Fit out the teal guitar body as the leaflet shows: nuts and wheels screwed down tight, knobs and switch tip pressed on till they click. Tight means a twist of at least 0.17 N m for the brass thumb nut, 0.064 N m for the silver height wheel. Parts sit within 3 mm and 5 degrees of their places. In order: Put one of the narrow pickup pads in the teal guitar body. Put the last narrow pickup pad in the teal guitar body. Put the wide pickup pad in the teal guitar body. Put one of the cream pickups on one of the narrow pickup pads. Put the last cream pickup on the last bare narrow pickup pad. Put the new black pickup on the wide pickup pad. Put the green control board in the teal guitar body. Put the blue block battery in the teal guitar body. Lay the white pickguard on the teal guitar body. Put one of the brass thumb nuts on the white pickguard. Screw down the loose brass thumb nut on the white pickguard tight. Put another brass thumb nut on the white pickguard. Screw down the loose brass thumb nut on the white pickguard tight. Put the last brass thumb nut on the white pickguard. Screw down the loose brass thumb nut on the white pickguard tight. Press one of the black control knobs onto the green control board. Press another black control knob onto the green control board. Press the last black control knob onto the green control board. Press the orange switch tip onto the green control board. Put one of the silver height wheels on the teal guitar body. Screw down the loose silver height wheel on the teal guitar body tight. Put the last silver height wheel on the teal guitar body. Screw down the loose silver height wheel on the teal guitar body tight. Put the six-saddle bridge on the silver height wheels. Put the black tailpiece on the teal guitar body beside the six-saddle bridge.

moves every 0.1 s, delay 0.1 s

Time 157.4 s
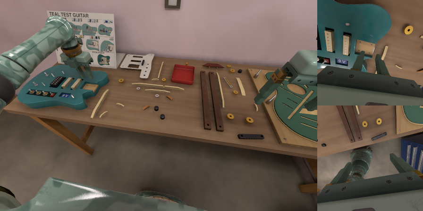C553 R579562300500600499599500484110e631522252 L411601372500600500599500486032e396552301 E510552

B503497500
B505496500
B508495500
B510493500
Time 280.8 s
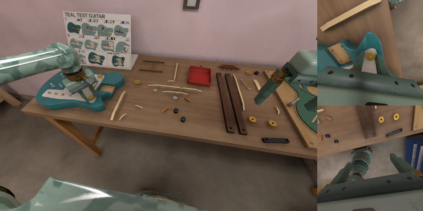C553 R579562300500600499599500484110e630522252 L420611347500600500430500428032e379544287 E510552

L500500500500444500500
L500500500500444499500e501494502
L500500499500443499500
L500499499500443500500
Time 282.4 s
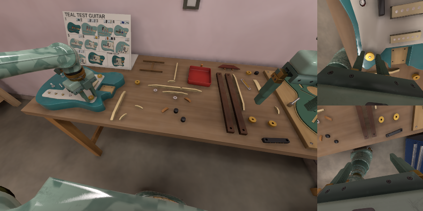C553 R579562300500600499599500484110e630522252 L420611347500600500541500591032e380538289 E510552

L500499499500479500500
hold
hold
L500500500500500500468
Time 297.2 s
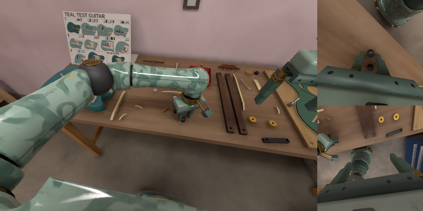C553 R579562300500600499599500484110e630522252 L529620325500600500405500469034e457553314 E510552

hold
hold
hold
L500500500500500500466
hold
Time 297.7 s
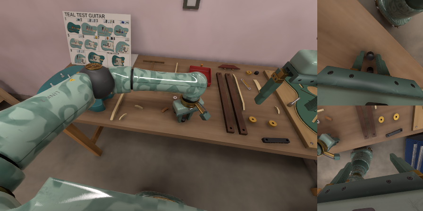C553 R579562300500600499599500484110e630522252 L529622325500600500405500469034e457555314 E510552

hold
hold
L500497499
L500485499
L498471500
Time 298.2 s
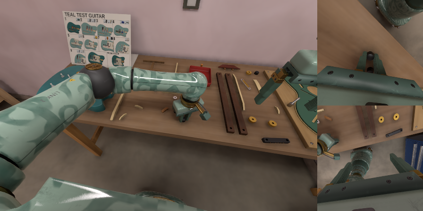C553 R579562300500600499599500484110e630522252 L529622325500600500405500469020e458555314 E510552

L491458502
L481452503
L465460506
L451474508
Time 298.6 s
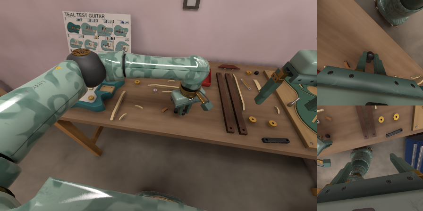C553 R579562300500600499599500484110e630522252 L525606325501600501405501469020e452545316 E510552

L442487510
L440495511
L439499511
L439500511
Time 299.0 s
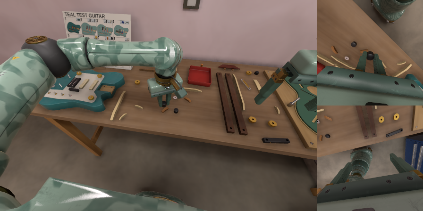C553 R579562300500600499599500484110e631522252 L502599329501600501405501470020e430541317 E510552

L439500511
L439501510
L439501510
L439500511
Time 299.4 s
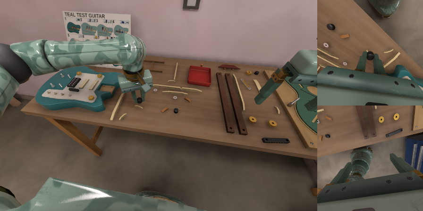C553 R579562300500600499599500484110e630522252 L480599334501600501405501470020e407541310 E510552

L440500511
L441500510
L441500510
L440499511
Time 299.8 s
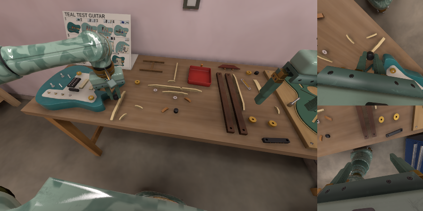C553 R579562300500600499599500484110e631522252 L454599338500600500405501470020e390542299 E510552

L440500511
L441499511
L441500511
L441499511
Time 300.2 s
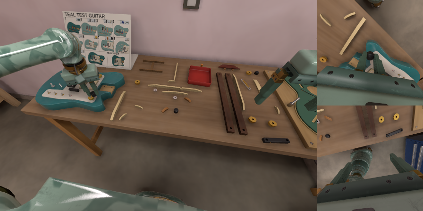C553 R579562300500600499599500484110e631522252 L425599343500600500405500470020e379542287 E510552

L441500510
L441500511
L441501511
L446504510
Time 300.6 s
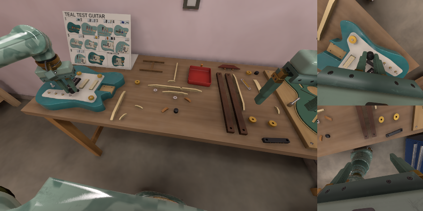C553 R579562300500600499599500484110e631522252 L403599347500600500405500470020e374541280 E510552

L461509507e499498498
L478512504e501501502
L491508502e501503502
Le500501500
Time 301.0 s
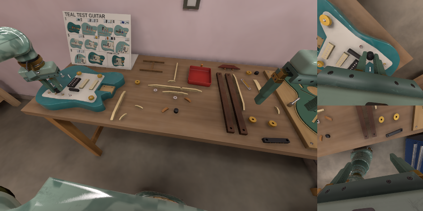C553 R579562300500600499599500484110e631522252 L382603351500600500405500470020e373542279 E510552

hold
hold
hold
L500500500
L500500501
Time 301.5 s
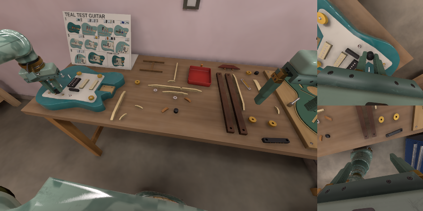C553 R579562300500600499599500484110e631522252 L381604351500600500405500470020e373542279 E510552

L500501502
L499501503
L499502504
L499502504500500499500
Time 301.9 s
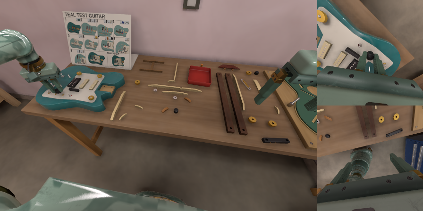C553 R579562300500600499599500484110e630522252 L381604352500600500405500470020e374542280 E510552

L499501504
L499502503
L500503501
L500504499
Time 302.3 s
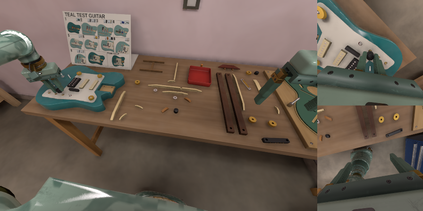C553 R579562300500600499599500484110e631522252 L381606354501600500405501470020e375543281 E510552

L500505499
L500505500
L500505500
L499505499
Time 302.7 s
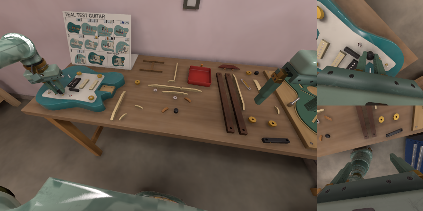C553 R579562300500600499599500484110e631522252 L381608354501600500405501470020e375544282 E510552

L499506499
L500507500
L500505500
L500504500
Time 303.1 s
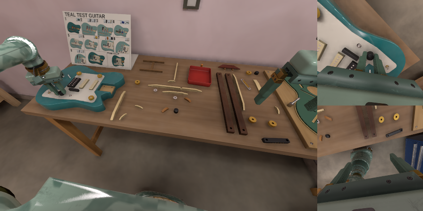C553 R579562300500600499599500484110e631522252 L381610354501600500405501470020e375544282 E510552

L500505500
L500508500
L500510500
L500511500
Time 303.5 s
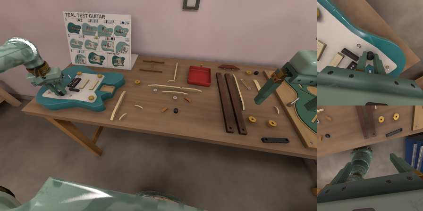C552 R579562300500600499599500484110e630522252 L380611354501600501405501470020e375545282 E510552

L500500500
hold
hold
hold
